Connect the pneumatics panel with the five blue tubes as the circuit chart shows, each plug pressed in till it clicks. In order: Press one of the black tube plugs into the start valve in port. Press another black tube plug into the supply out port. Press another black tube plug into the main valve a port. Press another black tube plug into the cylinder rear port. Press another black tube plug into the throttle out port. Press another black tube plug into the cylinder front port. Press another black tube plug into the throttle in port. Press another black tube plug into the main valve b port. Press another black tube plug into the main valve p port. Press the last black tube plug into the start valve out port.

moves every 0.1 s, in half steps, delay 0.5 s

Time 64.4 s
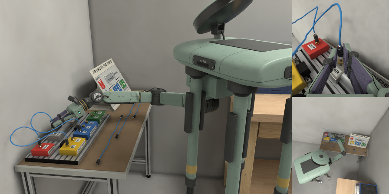C519 R384639553424534445441500581013e516629615

R499514502
R500514500
R500512500
R500512500
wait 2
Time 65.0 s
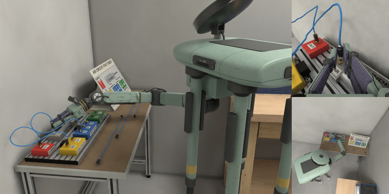C519 R384640553424534445441500581013e516630615

hold
hold
R500514500502500497500
R498522499
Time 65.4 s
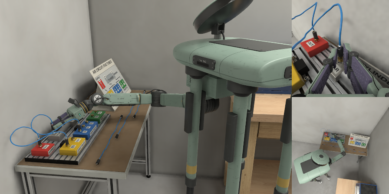C519 R384642553424534444441500581013e516632614

R498528499502500497500
R498532499503500495500
R498532499
hold
R498514499502498497500
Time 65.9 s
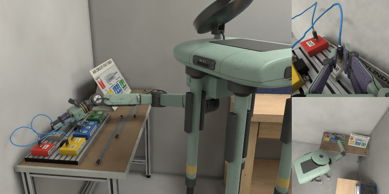C519 R384643553424534444441500581013e517632614

R500504500501498498500
R501502498
hold
hold
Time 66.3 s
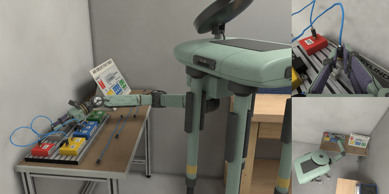C519 R384644554424534445441500581013e517633614

R501498498
R501496498
R501494498
hold
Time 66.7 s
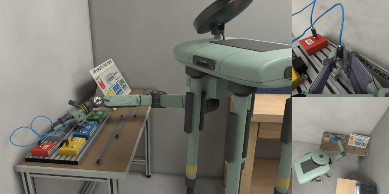C519 R384644554424534444441500581013e517633614

hold
hold
R502494501499500502515
hold
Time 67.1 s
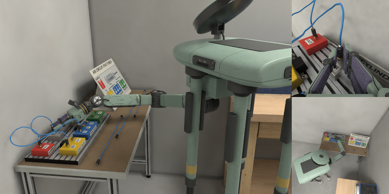C519 R384644554424535445441500581013e517633614

hold
R500504500
hold
hold
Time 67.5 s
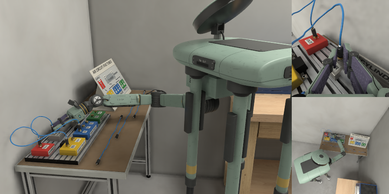C519 R384644554425535445441500581013e516632614

R508496507
R522488517
R535478527499504497500
R542474531495508493500
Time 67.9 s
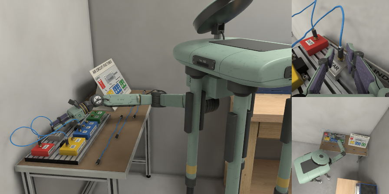C519 R384644553424534444441500581028e517632614

R544474532490514485500
R544474532487520479500e545450530
R544474532486524476500
R544478532486526476500
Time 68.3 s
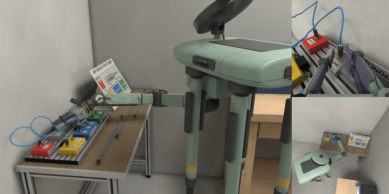C519 R387642556424534445441500581028e519632616

R546482533486526476500
R548484534484526475500
R548484534484524475500
R548486532486524476500
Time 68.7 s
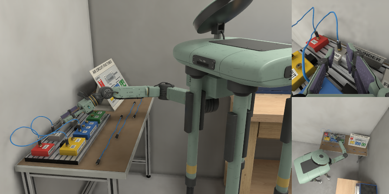C519 R397636563422540452453513587028e528624622

R548488532486526476500
R547488531486526476500
R548490532486524476500
R550492533484524475500
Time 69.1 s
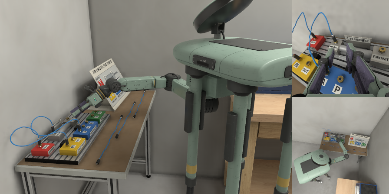C519 R407632571422549463475529592028e538611627

R549496530484524475500
R551496531484526475500
R551498531486526476500
R551498531486524476500
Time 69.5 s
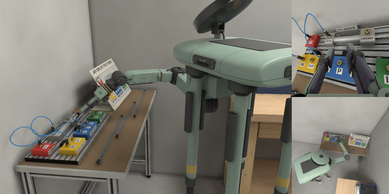C519 R418629578425560472499541591028e546602629

R551500531484524475500
R551500531484526475500
R553502532487526474500
R554504531487524474500
